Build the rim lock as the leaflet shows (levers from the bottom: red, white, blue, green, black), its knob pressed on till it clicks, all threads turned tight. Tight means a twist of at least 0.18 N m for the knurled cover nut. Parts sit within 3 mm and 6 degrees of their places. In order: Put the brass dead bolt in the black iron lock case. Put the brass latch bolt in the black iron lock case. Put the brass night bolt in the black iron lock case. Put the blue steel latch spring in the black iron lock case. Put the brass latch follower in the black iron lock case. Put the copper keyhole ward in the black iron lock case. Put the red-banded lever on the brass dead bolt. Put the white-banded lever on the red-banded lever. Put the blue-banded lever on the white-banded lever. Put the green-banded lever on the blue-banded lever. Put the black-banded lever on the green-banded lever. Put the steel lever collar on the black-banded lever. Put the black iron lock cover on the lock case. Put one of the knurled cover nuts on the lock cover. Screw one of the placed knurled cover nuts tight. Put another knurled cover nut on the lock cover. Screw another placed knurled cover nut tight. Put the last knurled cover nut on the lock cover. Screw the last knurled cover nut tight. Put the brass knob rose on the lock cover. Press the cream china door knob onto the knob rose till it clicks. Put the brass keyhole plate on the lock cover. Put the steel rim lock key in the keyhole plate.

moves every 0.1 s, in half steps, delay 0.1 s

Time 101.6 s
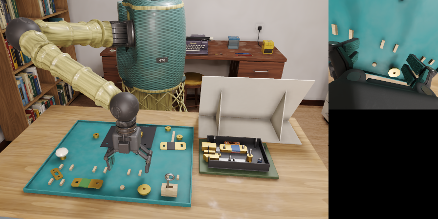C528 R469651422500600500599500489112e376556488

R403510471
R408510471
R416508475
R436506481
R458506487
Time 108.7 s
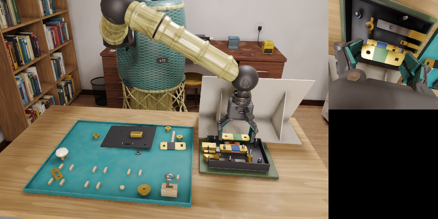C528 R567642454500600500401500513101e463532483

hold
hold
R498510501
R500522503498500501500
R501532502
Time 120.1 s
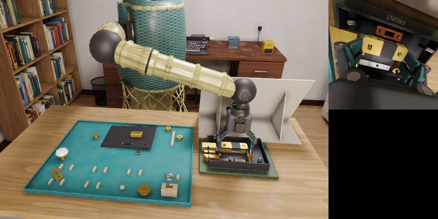C528 R566652450501600500599499488101e452563473

hold
hold
R500500500501500502510
R500500500501500502503
hold
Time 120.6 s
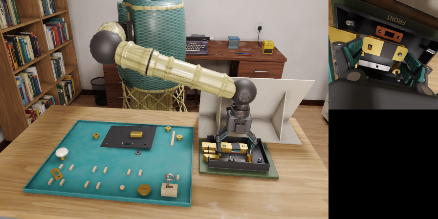C528 R566652451500600500599500488109e452563473

hold
hold
hold
hold
R498476501
R496452501
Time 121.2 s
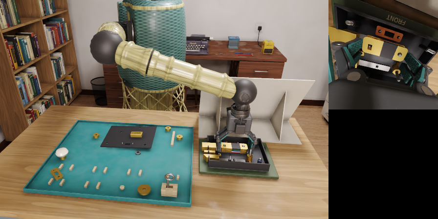C528 R566652451500600501599500488104e452563473

R480436500
R456438501500500500460
R426464501500500500460
R403490501500500500460
R393506501502500499460
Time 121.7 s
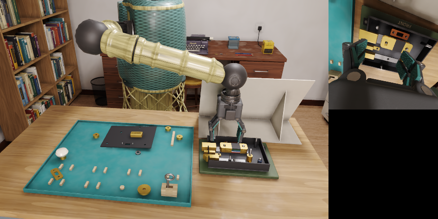C528 R554639451500600500599500488074e441555473

R393508501503500500471
R394510502
R394512502e401506515
R394516502e400514517
R394520502
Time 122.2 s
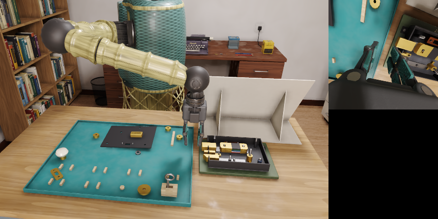C528 R524642451501600500599499488035e412554475

R394520502
R395518504
R395518504
R397518503
R400518500
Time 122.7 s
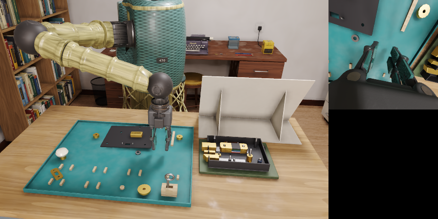C528 R494647451501600500599499488035e386557483

R410516500
R431510502e443514531
R454506502
R478504501
R496502501
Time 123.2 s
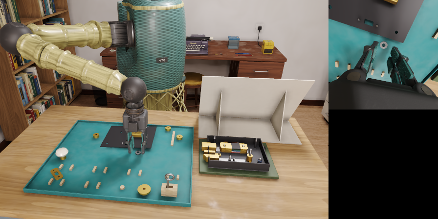C528 R475650451501600500599499488035e367560493

hold
R500498500498500501500
R500498500
hold
R503502500
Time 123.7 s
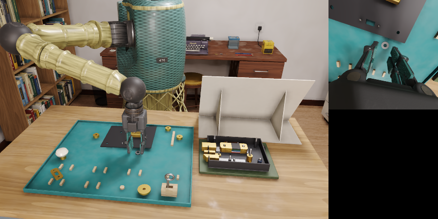C528 R475651451500600500599500488035e366560493

R502516499
R500530500500502500500
R500532500
R500526500
R501514502
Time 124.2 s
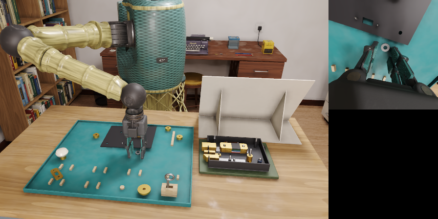C528 R475657451500600500599500488035e367562492

hold
R501504502500500500466
hold
hold
hold
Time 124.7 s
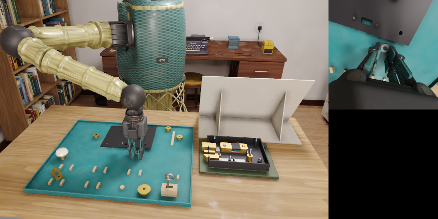C528 R475657451501600500599499487020e367563492

hold
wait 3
R506486501
R516468501
R549462498
R584468499e568484464
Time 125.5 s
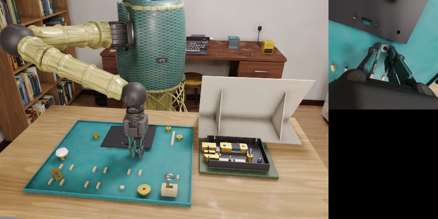C528 R476654451501600500599499487020e368561492

R605478496e585490456
R608484497e593490457
R609484498e596492461
R609486498
R610486497
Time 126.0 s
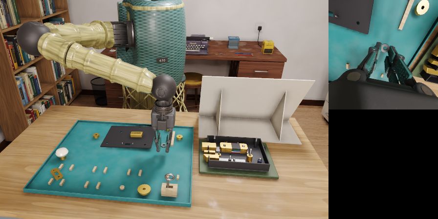C528 R503648451500600500599500488020e391558481

R610484497
R609484498
R609484498
R608486497
R609486498
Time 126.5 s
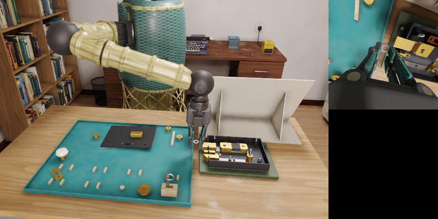C528 R533644450500600501599500488020e420556474

R609486498e601506494
R609484498e599510498
R603488497
R595490496
R573492497
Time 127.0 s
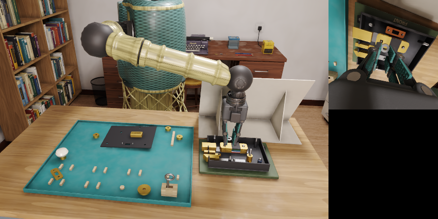C528 R563640450500600501599500488020e448557473

R549496498
R522498499
R504500499500498500500
hold
R500500500500500500500
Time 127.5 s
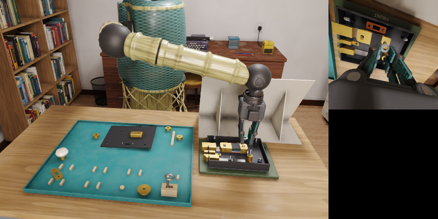C528 R575639449500600500599500488020e460558475

R500502500
R500510503
R500522503500500497500
R501532502
R500534500
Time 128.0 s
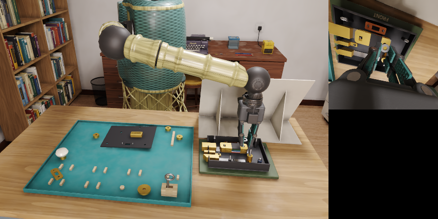C528 R575642449501600501599499488020e460560474

R500528500
R500518500
R500510500
hold
hold
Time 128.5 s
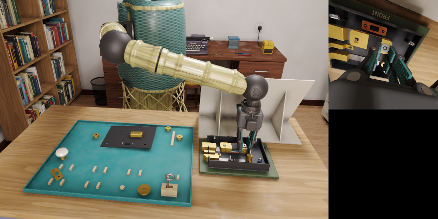C528 R575648449501600501599499488020e460563474

R501500502500500500510
R500500500500500500507
hold
R498500501
hold
hold
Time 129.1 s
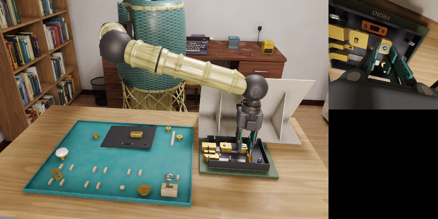C528 R575648449501600501599499488027e460563474

hold
R500478500
R498456501500502500500
R491452502500514500500
R482466503498526501509
R475482504498534501500
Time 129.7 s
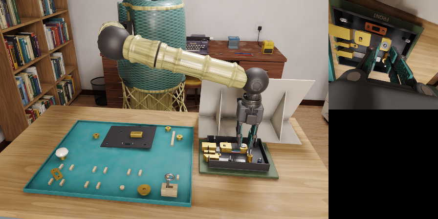C528 R574641450501600500599499484027e458559474

R471492504500536500500
R472496506500536500500
R472500506500536500500
R469502506500538500500
R469500506500538500500
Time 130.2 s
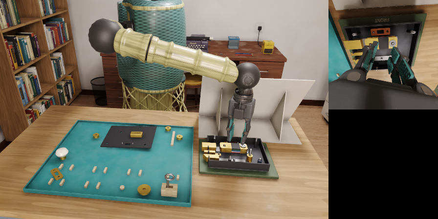C528 R567639451501600499588499452036e451554474

R470500507500536500500
R472500506500536500500
R472502506501536502500
R471502504501536502500
R471500504500536500500
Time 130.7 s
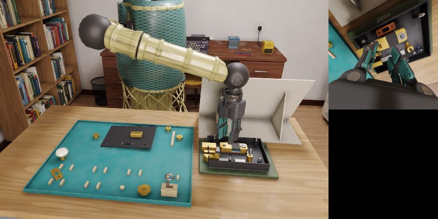C528 R558639452500600499565499424036e444551474

R471500504500538500500
R469502506500538500500
R469502506498536501500
R472500506500536503500
R472500506501536502500
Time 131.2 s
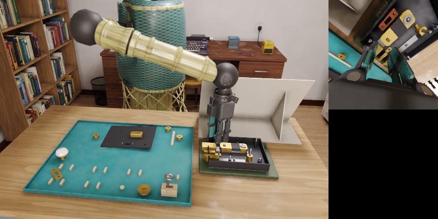C528 R550640454500600499534499406036e437547475

R470502507500536500500
R470502507500536500500
R472500506500536500500
R472500506500538500500
R470502507501538502500
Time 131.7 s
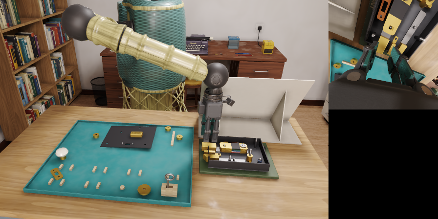C528 R542640455499600499499499400036e430543476

R472502509501536502500
R472502506500536500500
R473502508500536500500
R472502509500538500500
R472502509501536502500
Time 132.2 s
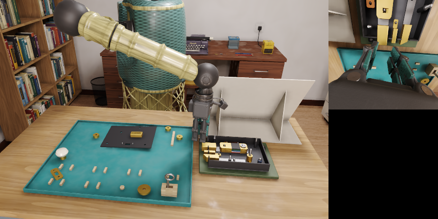C528 R534641457499600500463499407036e424540478

R472502509501536502500
R472502509500536500500
R473502510500536500500
R473502510500536500500
R473502510501536502500
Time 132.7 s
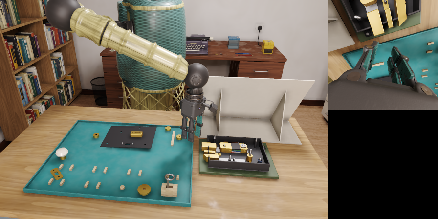C528 R526641460499600501433500426036e418536480

R473502510501538502500
R473502510500538500500
R471502512500536500500e473494508
R471502512501536502500
R474502512501536502500
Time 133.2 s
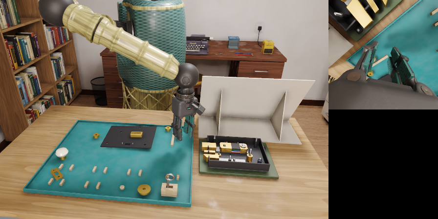C528 R518642463499600501411500454036e412533482

R476502511500536500500
R474502512500538500500
R471504512500536500500
R473502510500536500500
R472502513500538500500
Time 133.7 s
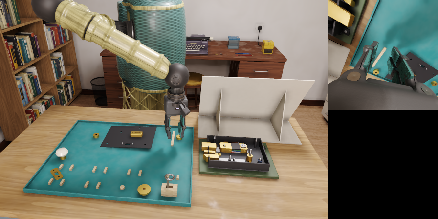C528 R510643466500600502401500488036e406530485

R471502512501538502500
R473502510501536502500
R474502512500536500500
R474502512500536500500
R471502512500536500500
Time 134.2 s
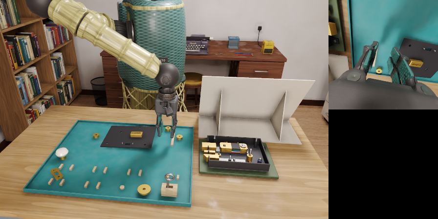C528 R503644469500600503403500524036e400526488

R473502510500536500500
R474502512500536500500
R474502512500536500500e476496511
R474502512500538500500e474496512
R471504512502536499500e481492514
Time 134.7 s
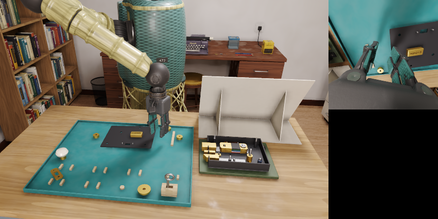C528 R495644472502600502417500556036e394524492

R473502510502536499500e481490514
R474500512500538500500e481490514
R474502512500538500500
R473502510501536502500
R473502510501536502500
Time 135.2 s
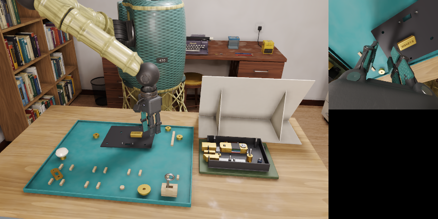C528 R487645475504600502443500582036e388521496

R474502512500536500500
R472502513500536500500
R472502513500536500500
R473504510500538500500
R474502509500538500500
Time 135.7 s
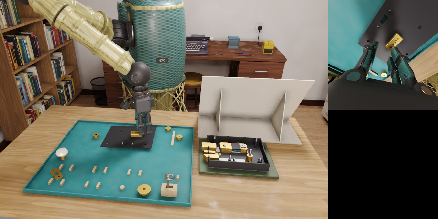C528 R479646478504600501475500597036e382518500

R476502511500534500500
R480502510500528500500
R489502508500520500500e522464513
R490502507501516502500e576414521
R491498504501516502500e599400528
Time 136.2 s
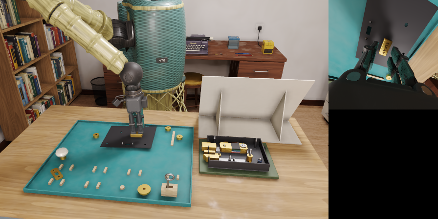C528 R473647480505600500504500600036e381513505

R494496502498512501500e572430523
R496498501
hold
hold
hold
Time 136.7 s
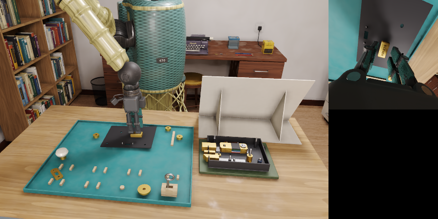C528 R471647481505600499513500599036e395498509

hold
hold
R500500500
hold
hold
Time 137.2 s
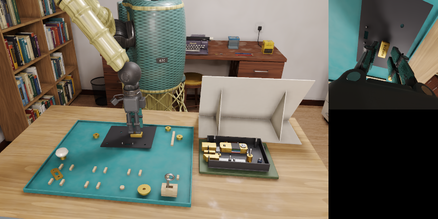C528 R471647481505600500512500599036e396498509

hold
hold
R501516502e522496493
R500532503500502497500e546492488
R501534502e550492487
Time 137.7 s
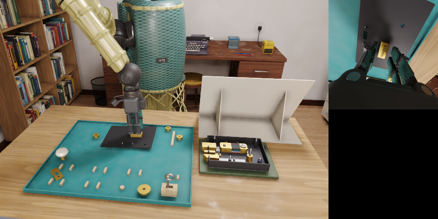C528 R472650481505600500513500599036e398498508

R500526500500500500500e540496490
R498514501e525498494
Re509498498
hold
hold
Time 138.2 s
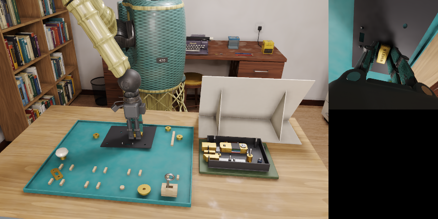C528 R471654481506600500513499599036e406497506

R502500499500500500464
hold
hold
hold
hold
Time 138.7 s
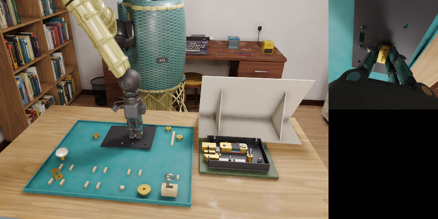C528 R472655481506600500513499599024e406497506

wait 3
R503482500500498500500e507484512
R509466498500494500500e512470523
R518460494498482501500e518470521
R524462489500470503500e510486510
R531472484500464503500e498506497
